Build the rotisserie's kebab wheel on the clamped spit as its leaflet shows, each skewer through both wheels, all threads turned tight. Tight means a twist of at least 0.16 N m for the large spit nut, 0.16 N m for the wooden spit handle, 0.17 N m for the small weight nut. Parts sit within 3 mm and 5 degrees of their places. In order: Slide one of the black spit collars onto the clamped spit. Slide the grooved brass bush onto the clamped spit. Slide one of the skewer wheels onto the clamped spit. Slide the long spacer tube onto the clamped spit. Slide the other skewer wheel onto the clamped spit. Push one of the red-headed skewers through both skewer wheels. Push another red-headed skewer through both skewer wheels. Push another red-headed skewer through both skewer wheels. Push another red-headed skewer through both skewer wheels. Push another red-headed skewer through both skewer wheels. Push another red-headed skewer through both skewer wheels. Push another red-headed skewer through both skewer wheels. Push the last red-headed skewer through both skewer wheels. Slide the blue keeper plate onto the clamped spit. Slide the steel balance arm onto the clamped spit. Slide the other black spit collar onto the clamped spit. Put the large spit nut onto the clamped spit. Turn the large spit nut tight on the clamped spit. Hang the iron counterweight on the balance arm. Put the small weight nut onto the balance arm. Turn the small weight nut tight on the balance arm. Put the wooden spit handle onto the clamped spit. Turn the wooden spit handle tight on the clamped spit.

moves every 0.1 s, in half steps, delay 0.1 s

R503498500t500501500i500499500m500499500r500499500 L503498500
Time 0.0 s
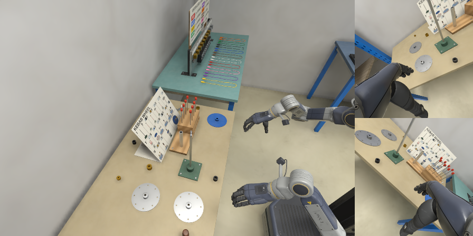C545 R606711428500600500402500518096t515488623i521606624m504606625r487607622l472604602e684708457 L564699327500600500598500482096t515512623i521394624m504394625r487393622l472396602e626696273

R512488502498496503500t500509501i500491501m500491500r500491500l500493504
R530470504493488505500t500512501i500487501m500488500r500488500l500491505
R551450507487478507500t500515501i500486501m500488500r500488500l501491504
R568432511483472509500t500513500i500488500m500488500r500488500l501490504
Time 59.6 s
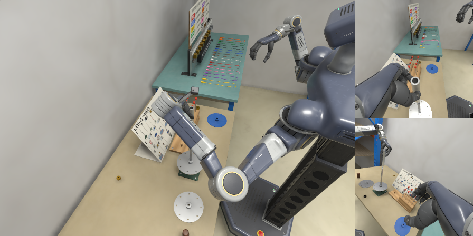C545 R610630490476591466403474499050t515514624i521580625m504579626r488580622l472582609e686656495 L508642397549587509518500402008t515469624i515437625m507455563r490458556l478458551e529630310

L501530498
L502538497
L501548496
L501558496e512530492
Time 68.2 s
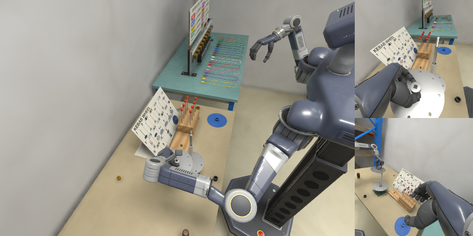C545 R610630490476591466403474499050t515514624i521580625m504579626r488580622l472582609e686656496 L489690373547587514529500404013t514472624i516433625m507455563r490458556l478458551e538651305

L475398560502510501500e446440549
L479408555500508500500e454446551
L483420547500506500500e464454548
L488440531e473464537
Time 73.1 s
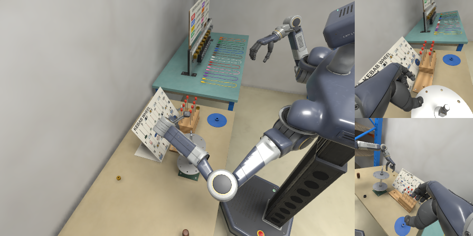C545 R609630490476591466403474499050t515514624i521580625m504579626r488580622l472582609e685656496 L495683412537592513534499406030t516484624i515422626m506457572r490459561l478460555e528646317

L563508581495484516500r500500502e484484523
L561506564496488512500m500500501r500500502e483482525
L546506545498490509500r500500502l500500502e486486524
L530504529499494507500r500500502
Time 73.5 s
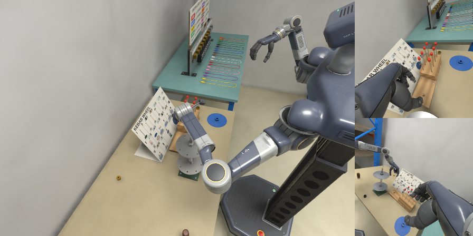C545 R610630490476591466403474499050t515514624i521580625m504579626r488580622l472582609e686656496 L507685429525596512544499410030t515484624i515422626m506457574r490459564l478460557e524642322

L516502512
Lr500501501l501500501
Lr500501501
hold
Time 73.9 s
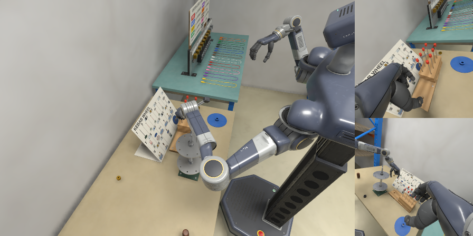C545 R610630490476591466403474499050t515514624i521580625m504579626r488580622l472582609e686656496 L509685431523597512545500411030t515484624i515422626m506457574r490460566l478460559e523641325

hold
L501498498
Lt500501500i500499500m500500501
Lt500507501i501492501m500499512
Lt500516501i504483501m499486535
Lt500523499i505477499m499463546
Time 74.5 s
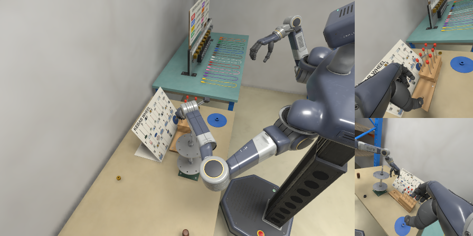C545 R610630490476591466403474499050t515514624i521580625m504579626r488580622l472582609e686656496 L509685431523597512545500411037t515489625i516416626m506457582r490460566l479460559e523641325

Lt500520498i506484498m501443536
Lt500513498i505490498m501452516
Lm501472502
hold
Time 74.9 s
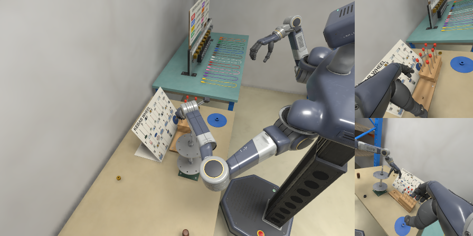C545 R610630490476591466403474499050t515514624i521580625m504579626r488580622l472582609e686656496 L509685431523597512545500411096t515511623i523396625m506400626r490460566l479460559e523641325

hold
hold
L502500501500498500500t500498501i500502501m500501500
L505500519498496503500t500486501i500512501m500509500
L509502540495492506500t500484501i500514501m500512500
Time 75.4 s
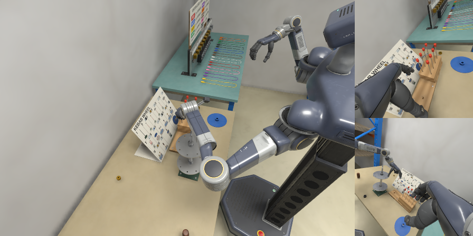C545 R610630490476591466403474499050t515514624i521580625m504579626r488580622l472582609e686656496 L509685432523597512546500411096t515512623i524395624m506394625r490460566l479460559e523641325

L514504562493488509500t500487501i500511500m500512500
L516506579492486514500i500510500m500512500e473470591
L519506592489484517500i500511500m500512500
L521506596489482517500t500499498i500511500m500512500
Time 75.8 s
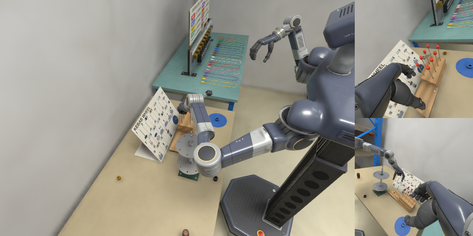C545 R610630490476591466403474499050t515514624i521580625m504579626r488580622l472582609e686656496 L511686445515599508553499415070t515495627i524411626m506409625r490460566l479460559e518636339

L518504586490482515500t500494499i500511500m500512500
L515504571492486514500t500491500i500511500m500512500
L511502550494490511500t500490500i500506500m500505500e509486572
L506502531498494506500t500489500i500504500m500505500
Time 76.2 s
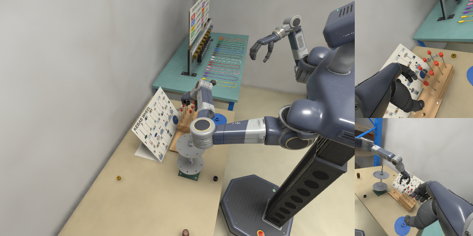C545 R610630490476591466403474499050t515514624i521580625m504579626r488580622l472582609e686656496 L514688464504600501563499422050t515490625i524426626m506425625r490460566l479460559e518633363

L503500512t500490500
Lt500499499i500503499m500503499
L500498497502500501500t501493499i500505499m500505499r500500498l500500498
Lt500497500i500501500m500501500r499500500l500501500
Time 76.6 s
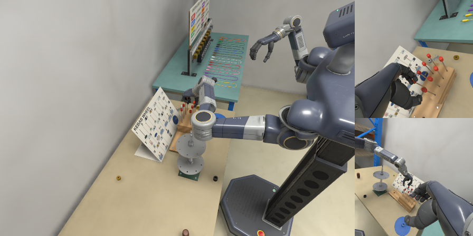C545 R610630490476591466403474499050t515514624i521580625m504579626r488580622l472582609e686656496 L515688468501600500565499424035t515480625i524430626m506430625r490460566l479460559e519632369

Lt501490498i500503499m500503499r500500499l500500499
L502504497t500499500i500499500m500499500r500500501l500500501
L498522499
L497540500499500502500i500498501m500498501
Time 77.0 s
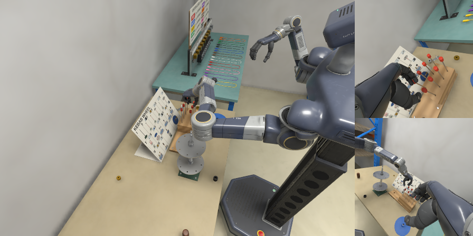C545 R610630490476591465403474499050t515514624i521580625m504579626r488580622l472582609e686656496 L515689468500600500565500424026t516474623i524433625m506432624r490460565l479461559e519633370

L497552500
L497556500e507524508
L498546499
L500530497
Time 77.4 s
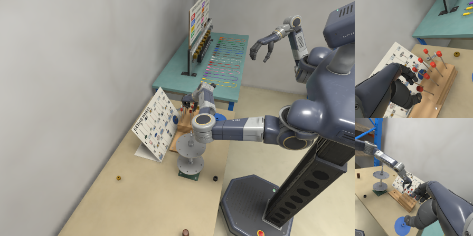C545 R610630490476591465403474499050t515514624i521580625m504579626r488580622l472582609e686656496 L514699469500600499565500424029t515475624i524431626m506431625r490460566l479461559e520637371

L500514497
hold
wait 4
L501498496
hold
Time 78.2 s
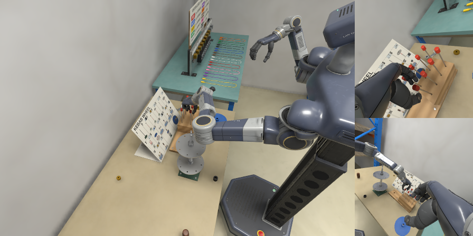C545 R610630490476591465403474499050t515514624i521580625m504579626r488580622l472582609e686656496 L514704469500600500565500424029t515476624i524431626m506431625r490460566l479461559e521639371

hold
L500498497
hold
Lt500496500i500505500m500505500
hold
Lt500496500i500506500m500505500
Lt500497500i500506500m500505500
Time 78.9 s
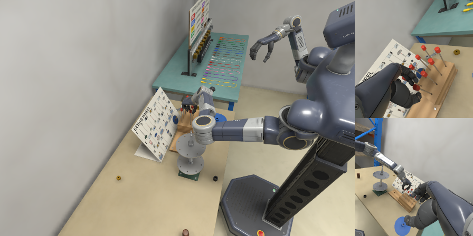C545 R610630490476591465403474499050t515514624i521580625m504579626r488580622l472582609e686656496 L514704469500600500565500424023t515473624i524435626m506435625r490460566l479461559e521639371

Lt500497500i500506500m500505500
Lt499497500i500506500m500505500
Lt499497500i500506500m500505500
Lt500496500i500506500m500505500
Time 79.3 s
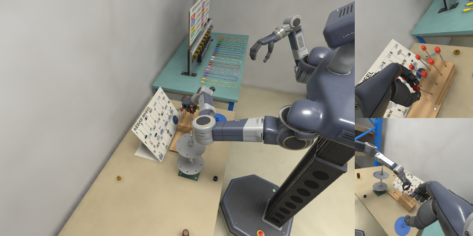C545 R610630490476591465403474499050t515514624i521580625m504579626r488580622l472582609e686656496 L514704469500600500565500424013t515469624i524442626m506440625r490460566l479461559e521639371

Lt500501500i500506499m500503500
Lt501494498i499503498m500502498
Lt501488496i499504497m500504497r500500497l500500498
Lt502482495i498505498m500505497l501500497
